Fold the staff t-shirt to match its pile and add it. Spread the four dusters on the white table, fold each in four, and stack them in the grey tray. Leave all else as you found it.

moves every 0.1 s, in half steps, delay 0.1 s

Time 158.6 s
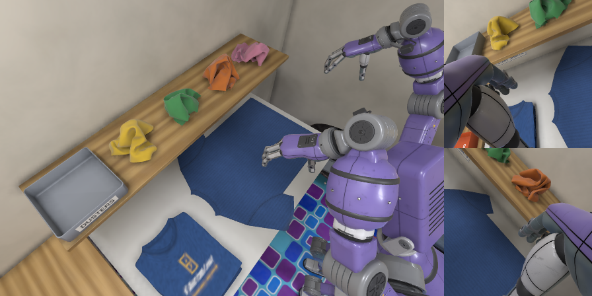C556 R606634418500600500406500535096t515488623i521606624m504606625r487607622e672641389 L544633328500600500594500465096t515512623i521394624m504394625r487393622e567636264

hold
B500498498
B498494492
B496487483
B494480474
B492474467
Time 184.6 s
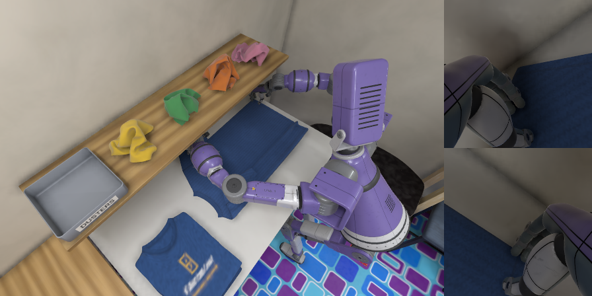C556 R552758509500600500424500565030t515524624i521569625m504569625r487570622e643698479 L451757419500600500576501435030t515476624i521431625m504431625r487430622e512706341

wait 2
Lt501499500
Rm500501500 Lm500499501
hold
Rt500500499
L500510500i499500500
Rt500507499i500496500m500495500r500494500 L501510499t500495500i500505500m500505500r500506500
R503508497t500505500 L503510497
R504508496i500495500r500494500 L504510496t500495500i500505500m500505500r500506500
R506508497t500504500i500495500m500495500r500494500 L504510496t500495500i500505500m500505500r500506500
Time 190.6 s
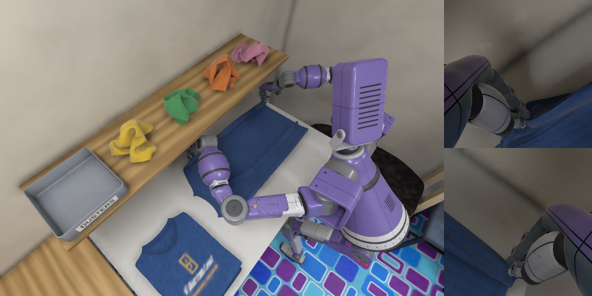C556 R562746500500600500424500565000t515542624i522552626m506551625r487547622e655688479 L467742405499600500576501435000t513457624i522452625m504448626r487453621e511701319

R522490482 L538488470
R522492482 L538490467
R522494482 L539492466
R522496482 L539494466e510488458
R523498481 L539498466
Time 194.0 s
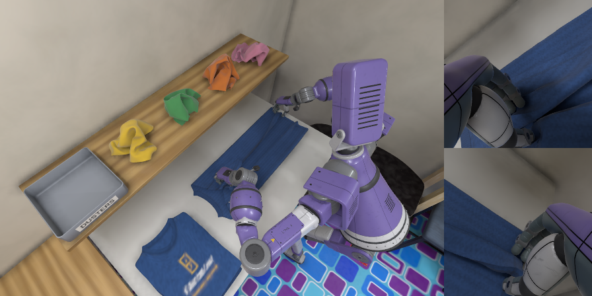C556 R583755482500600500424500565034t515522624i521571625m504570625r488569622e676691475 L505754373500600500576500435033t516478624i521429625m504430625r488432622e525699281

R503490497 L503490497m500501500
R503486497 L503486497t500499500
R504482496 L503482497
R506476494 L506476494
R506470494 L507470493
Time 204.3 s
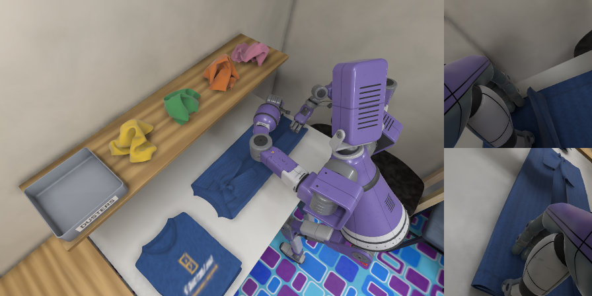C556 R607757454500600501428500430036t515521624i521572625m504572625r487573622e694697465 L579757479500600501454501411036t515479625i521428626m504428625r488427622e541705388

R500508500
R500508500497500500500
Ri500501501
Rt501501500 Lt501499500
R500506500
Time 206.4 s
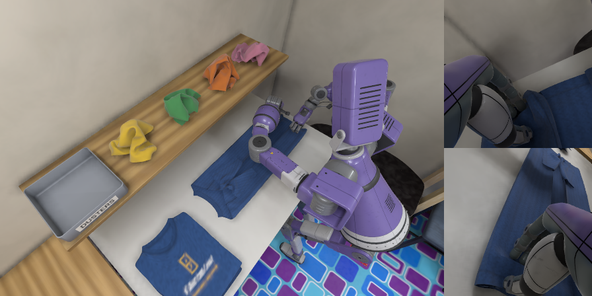C556 R606757453500600500428500430022t514526625i521563626m504563625r487562622e694699466 L578757477500600501454501411020t515472625i521437626m504437625r488439622e539706387

R497506497t501506500i500494500m500495500r500494500 L496508493t500493499i500507499m500505500r500506499
R497506497t500507500i500493500m500495500r500494500 L494510494t500492499i500508499m500505500r500506499
R497506497t500507500i500493500m500494500r500494500 L496510496t501493499i500508499m500505500r500506500
R496508496t500508499i500492499m500494500r500494500 L494508494t501493500i500506500m500506500r500505500
R494508497t501504499i500491498m500494499r500494499 L494510494t501499500i500501499m500506500r500505500
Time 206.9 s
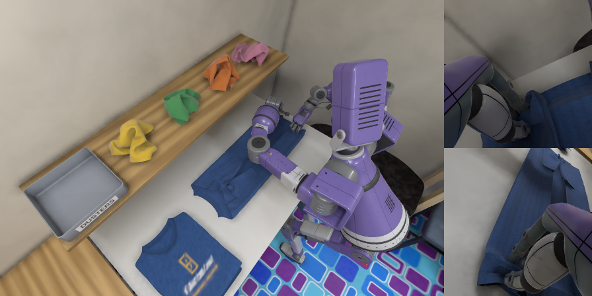C556 R605757452500600500428500430010t514530626i521556627m504556626r487553622e693700466 L578757476500600501454501411007t514466625i521444626m504444626r487448622e538706386

R494506497i500492498m500494500r500494499 L494510494m500506499r500504500
R497506497m500494500 L496510493t501500499m500507499
Rm500494500 Lt502483495i499512497m501505498
R500508500t502519495i499491497m500496498 Lt504466486i498521492m501508495
Rt504535486i498483492m501492494 Lt507454475i497528487m501512492
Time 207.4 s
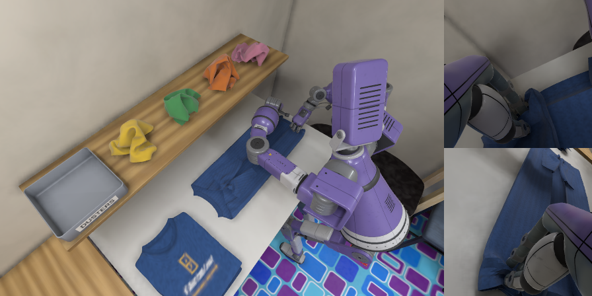C556 R604757451500600500428500430004t514530625i521549625m504549626r487547621e692702466 L577757475500600501454501411002t514465625i521446626m504449626r487453622e537706385

Rt507548475i497474486m502488492 Lt507455474i497527486m501513492
Rt507547474
Ri497474485 Lt507455474r500501499
Ri497474485m504486492 Li497528485m503514492
Rt508547474i497473485
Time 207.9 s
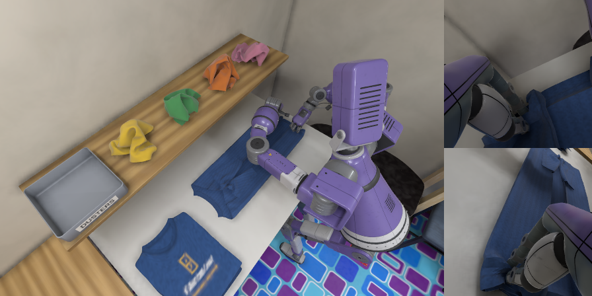C556 R604757451500600500428500430001t513534625i521549625m501550626r487547622e692702466 L577757475500600501454501411001t514463625i521446626m501448626r487452622e537706385

hold
Rm503485492
R500502500 L497504500
R499496499 L496498498
R499486499m501484491 L497488497
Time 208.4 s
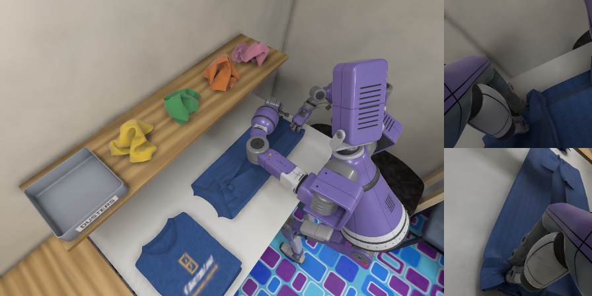C556 R604756451500600500428500430001t514534625i521549625m505551626r487547622e692702466 L577756475500600501454501411001t514463625i521446626m504448626r487452622e537706385

R497476497 L496478496
R496470496 L494470494
R493470493 L493470493
R493470493 L493470493
R492470491 L493470493
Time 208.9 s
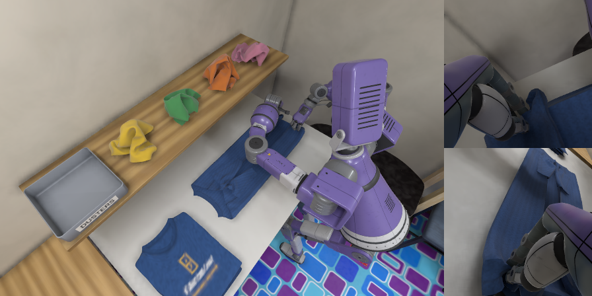C556 R603750450500600500428500430001t514534625i521549625m504551627r487547622e692702467 L575750474500600501454501411001t514463625i521446626m504448626r487452622e535703384

R492472488 L492472491
R490474490 L490472490
R492478491 L492476491
R493484493 L495482491
R496490496 L497492494
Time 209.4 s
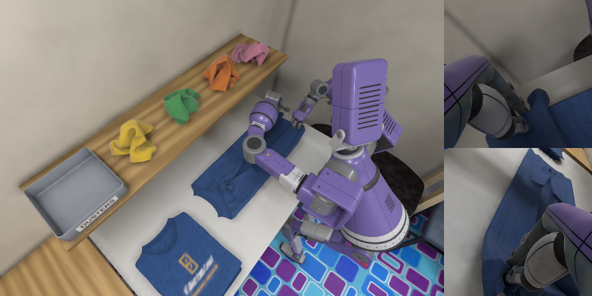C556 R601743447500600500428500430001t514534625i521549625m504551627r487547622e689705468 L573744471500600501454501411001t514463625i521446626m504448626r487452622e532700382

L499496499
hold
hold
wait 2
R497490494 L494490494
R492478488 L489478488
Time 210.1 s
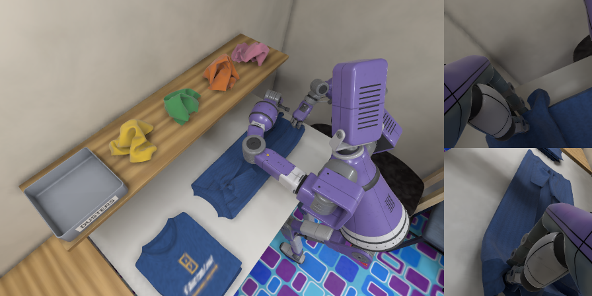C556 R600743447500600500428500430001t514534625i521549625m504551627r487547622e688705468 L573743471500600501454501411001t514463625i521446626m504448626r487452622e532699382

R485464481 L482464481500498500500e482474484
R479456475 L481456477
R477452473 L475452471499498501500
R475454471 L474454470497498500500
R475458468499498499500 L474458470499496499500
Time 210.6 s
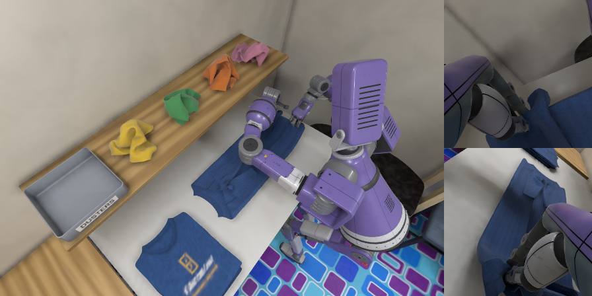C556 R596732441500600500428500430001t514534625i521549625m504551627r487547622e680711471 L568732465500600500455500410001t514463625i521446626m504448626r487452622e527694377

R474458467 L473458468500496500500
R470460465 L470460465500496500500
R468462464 L468460464500496500500
R467466462 L468464464499496501500e480478464
R470468462 L468466464499496501500e480480461
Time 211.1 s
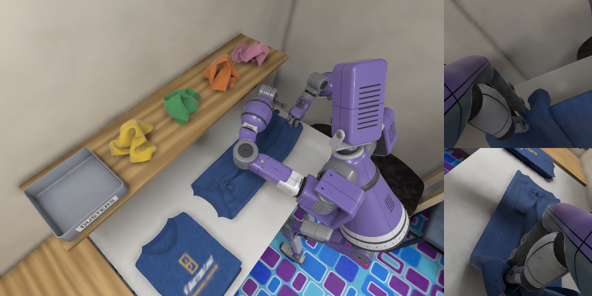C556 R588722433500600500429500430001t514534625i521549625m504551627r487547622e662714475 L561722457500600500459500409001t514463625i521446626m504448626r487452622e522689369

R475474468 L474474470499496499500e484486468
R481482477 L481484477499496499500e488494476
R489490488 L490490487e493494484
R496496496 L496496496
hold
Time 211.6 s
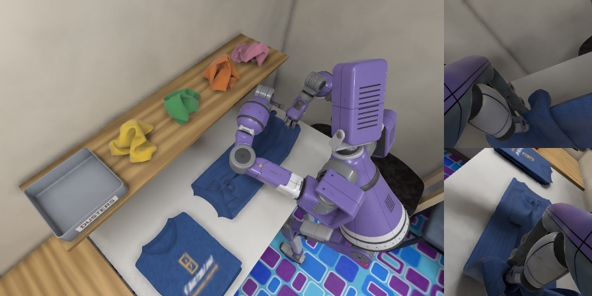C556 R583717427500600500429500430001t514534625i521548625m504551627r487547622e649712477 L555717450500600500461500408001t514463625i521446626m504448626r487452622e518686362

hold
hold
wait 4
B499502500
B499506500
B500510500
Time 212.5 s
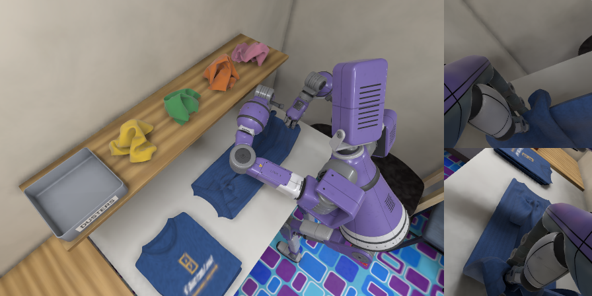C556 R583717426500600500429500430001t514534625i521549625m504551627r487547622e649712476 L555717450500600500461500408001t514463625i521446626m504448626r487452622e518686362

B500514500
B500518499
B500522499
B500525499
B500528500
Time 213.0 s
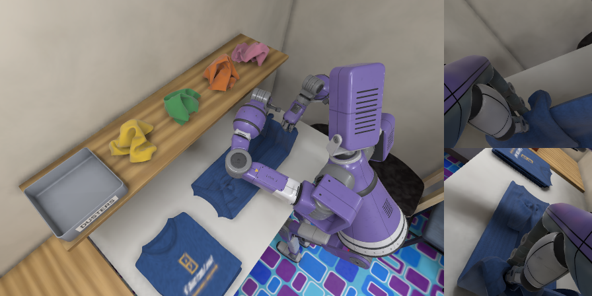C556 R578717421500600500429500430001t514534625i521549625m504551627r487547622e644712470 L551717445500600500461500408001t514463625i521446626m504448626r487452622e513686356

B500531499
B500533499
B500535499
B500536499
B500538499
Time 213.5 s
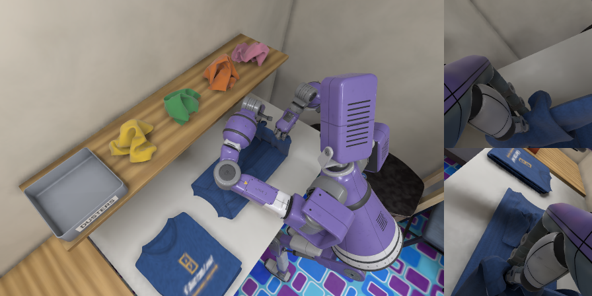C556 R568717408500600500428500430001t514534625i521549625m504551627r487547622e634712458 L540717432500600500461500408001t514463625i521446626m504448626r487452622e503686344

B500540499
B500541499
B500540499
B500540499
B500540499
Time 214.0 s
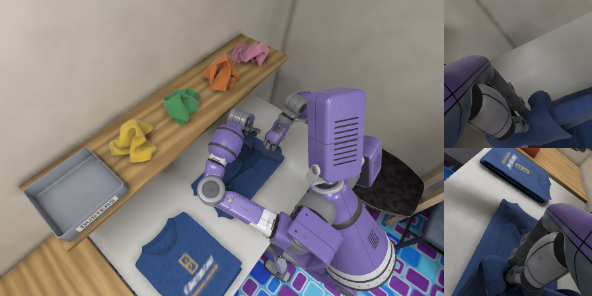C556 R555717393500600500428500430001t514534625i521549625m504551627r487547622e621712443 L527717417500600500461500408001t514463625i521446626m504448626r487452622e489686329

B500539499
B501539499
B501537499
B500535499
B500532499
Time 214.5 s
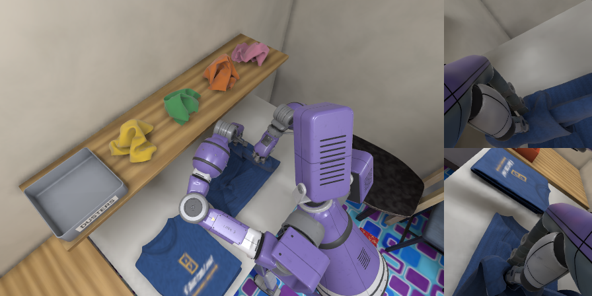C556 R542717378500600500428500431001t514534625i521549625m504551627r487547622e608712427 L514717402500600500460500408001t514463625i521446626m504448626r487452622e476686314

B500529499
B500527499
B500524499
B500521499
B500517500
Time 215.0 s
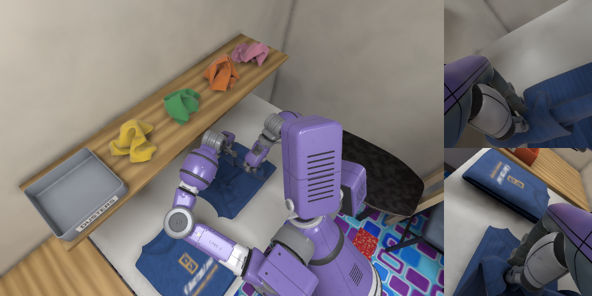C556 R532717367500600500428500431001t514534625i521549625m504551627r487547622e599712416 L505717391500600500460500408001t514463625i521446626m504448626r487452622e466686303

B500513500
B500509500
B500505500
hold
hold
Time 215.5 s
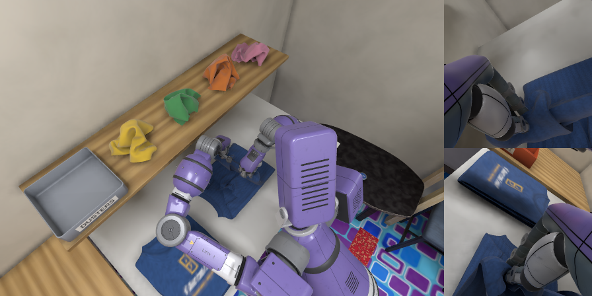C556 R528717362500600500428500431001t514534625i521549625m504551627r487547622e595712411 L501717386500600500460500408001t514463625i521446626m504448626r487452622e462686299

hold
hold
hold
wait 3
R497508497 L497508497
R494520494 L493518493
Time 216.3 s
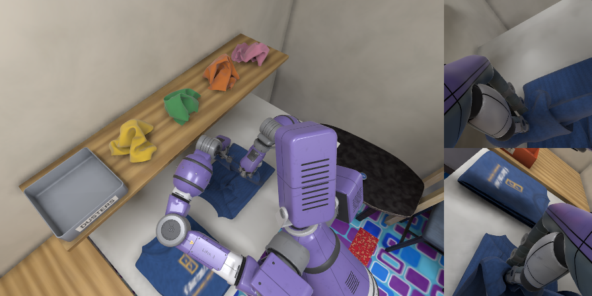C556 R528717362500600500428500431001t514534625i521549625m504551627r487547622e595712411 L501717386500600500460500408001t514463625i521446626m504448626r487452622e462686299

R488532490 L486532488
R485538487 L485540487500502500500
R483542485500498500500 L482544484
R483542485 L482542484
R483542483 L481540483
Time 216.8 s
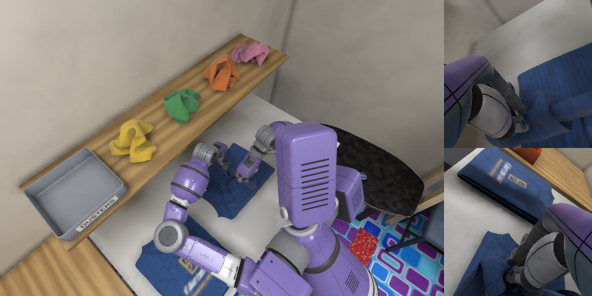C556 R525726359500600500428500430001t514534625i521549625m504551627r487547622e594717410 L497726383500600500459500409001t514463625i521446626m504448626r487452622e460691295

R482540481 L481540483500502500500
R482540481 L481540480
R481540483 L479540481500502500500
R479540481 L478540480500502500500e492516474
R479538478 L479540478500502500500
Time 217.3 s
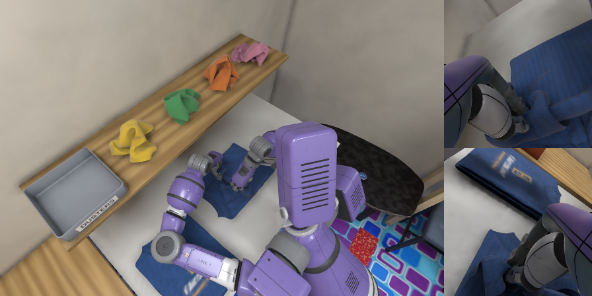C556 R520737355500600500428500430001t514534625i521549625m504551627r487547622e591723407 L492737378500600500458500409001t514463625i521446626m504448626r487452622e458697288

R479538478 L479538478500502500500
R478538477 L478538477500504500500
R478538477 L477536478
R478536477 L478536477500502500500
R478536477 L477536475500502500500
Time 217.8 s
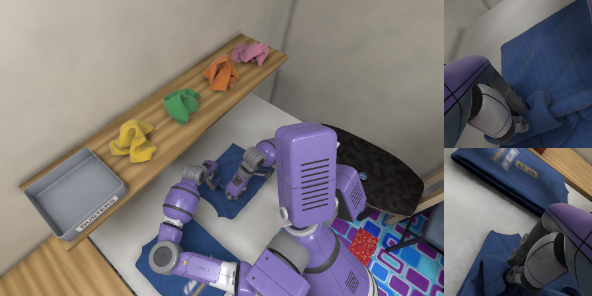C556 R515746349500600500428500430001t514534625i521549625m504551627r487547622e586730404 L487746373500600500456500410001t514463625i521446626m504448626r487452622e456702281

R478532477 L478534477500504500500
R481528480 L482528481
R488520484 L486520486
R495512491 L492512491
R497504497
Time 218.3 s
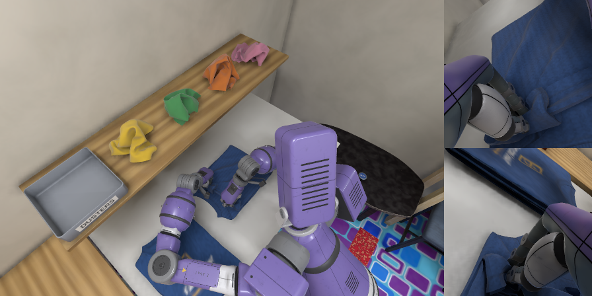C556 R510753344500600500428500430001t514534625i521549625m504551627r487547621e582734400 L482753368500600500454500411001t514463625i521446626m504448626r487452622e456707275

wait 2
R500502500
Rt507545476i496474485 Lt507457475
R499502499t505534484i498484492m500492494r500506501 L497502497t505469485i498518491m500506495r500495501
R497500497t502508496i500505499m500509498r499517501 L496500496t502495497i499498498m500491499r500489500
R496498496t501488500i500521500m500515499r499522501 L496500496t500514500i499481500m500484499r500480501
R496498496t501484500i499521499m501519499r501515500 L496498496t500518500i499482499m501484499r500479499
